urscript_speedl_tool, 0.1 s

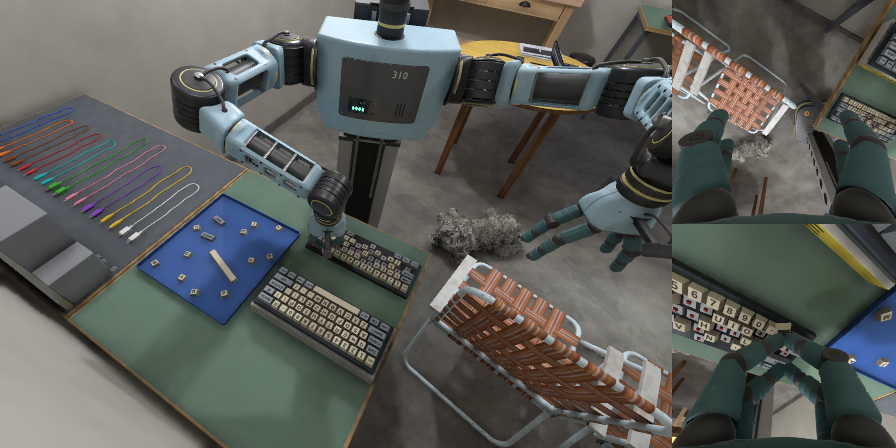R 9 611 461, -1 96 26, -100 -1 -3, 0, tips 19 -6 131, 19 6 132, -19 5 130, -19 -5 131. L 415 390 286, 0 100 0, -99 0 13, 112, tips 19 66 131, 19 -66 131, -19 -66 131, -19 66 131. Base. Camera 688, 4 77 64, 100 -6 0

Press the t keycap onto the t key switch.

speedl(in_tool([0.114, -0.159, -0.025, -0.48, 0.00, -1.80]), a=5) # right
rq_move(255) # right
set_thumb([0.000, 0.000, 0.000]) # right
set_index([0.000, 0.000, 0.000]) # right
set_middle([0.000, 0.000, 0.000]) # right
set_ring([0.000, 0.000, 0.000]) # right
speedl(in_tool([0.000, 0.000, 0.000, 0.00, 0.00, 0.00]), a=5) # left
rq_move(0) # left
set_thumb([0.000, 0.000, 0.000]) # left
set_index([0.000, 0.000, 0.000]) # left
set_middle([0.000, 0.000, 0.000]) # left
set_ring([0.000, 0.000, 0.000]) # left
set_base([0.000, 0.000, 0.00])
